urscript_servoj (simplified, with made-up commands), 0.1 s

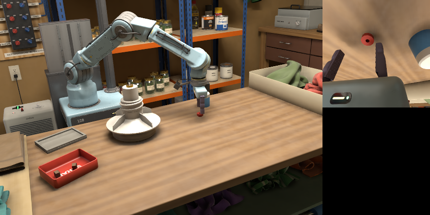R joints -28 52 23 74 -40 68 -33, 538 405 48, 0 0 -100, -93 37 0, 70. Torso joints 450. Base. Camera 1591 -224 521, -86 37 -37, 42 91 -6
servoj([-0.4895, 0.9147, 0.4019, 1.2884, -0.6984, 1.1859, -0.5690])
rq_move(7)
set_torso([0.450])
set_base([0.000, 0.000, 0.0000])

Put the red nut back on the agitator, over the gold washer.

servoj([-0.5013, 0.9352, 0.3804, 1.2865, -0.6809, 1.1567, -0.4845])
rq_move(113)
